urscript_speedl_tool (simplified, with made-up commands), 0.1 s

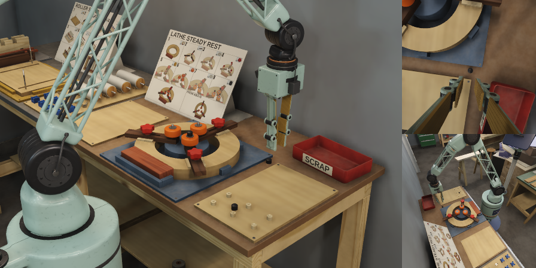R 229 746 1527, -1 100 0, 74 1 67, 32. Camera 827, 0 43 90, 100 1 0

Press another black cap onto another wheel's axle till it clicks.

speedl(in_tool([0.000, -0.001, 0.000, 0.00, 0.00, 0.00]), a=5)
rq_move(209)
